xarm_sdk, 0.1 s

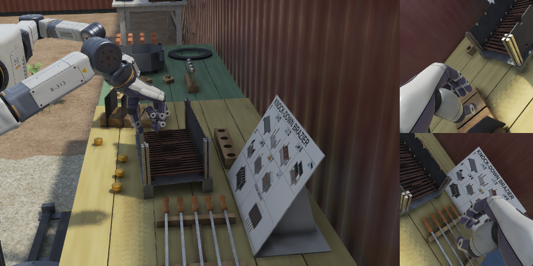R 500 -379 293, 0 0 -100, 90 43 0, 24, tips 15 27 124, 24 66 125, 6 66 125, -10 40 66, -21 39 60. L 429 316 190, 10 -2 -99, -92 37 -10, 22, tips 15 -28 125, 21 -65 125, 4 -65 126, -12 -66 122, -28 -67 109. Base. Camera 501 -1454 732, 11 91 -39, 99 -12 -2
right.set_servo_cartesian([499.8, -378.8, 293.1, 180.0, -0.1, 115.3])
right.set_gripper_position(215)
right.move_thumb(14.9, 27.1, 123.9)
right.move_index(23.8, 66.5, 125.3)
right.move_middle(6.2, 66.3, 125.4)
right.move_ring(-10.2, 39.9, 66.0)
right.move_little(-21.3, 39.0, 59.7)
left.set_servo_cartesian([428.7, 316.4, 189.9, -174.1, 0.9, -111.9])
left.set_gripper_position(191)
left.move_thumb(15.0, -28.5, 124.7)
left.move_index(21.3, -65.2, 125.1)
left.move_middle(3.9, -64.8, 125.5)
left.move_ring(-12.2, -65.5, 121.5)
left.move_little(-27.6, -67.4, 109.1)
base.move(0.0, 0.0, 0.0)

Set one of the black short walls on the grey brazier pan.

right.set_servo_cartesian([500.0, -379.0, 293.0, 180.0, 0.0, 115.3])
right.move_thumb(14.9, 27.2, 123.9)
right.move_index(23.9, 67.3, 125.5)
right.move_middle(6.1, 66.4, 125.4)
right.move_ring(-10.2, 40.0, 66.0)
right.move_little(-21.1, 38.9, 59.7)
left.set_servo_cartesian([421.1, 368.9, 175.9, -174.8, 0.6, -113.4])
left.set_gripper_position(194)
left.move_thumb(15.5, -28.1, 123.9)
left.move_index(21.3, -65.5, 125.0)
left.move_middle(3.8, -64.7, 125.6)
left.move_ring(-12.2, -65.6, 121.5)
left.move_little(-27.5, -67.5, 109.1)
base.move(0.0, -0.2, 0.0)
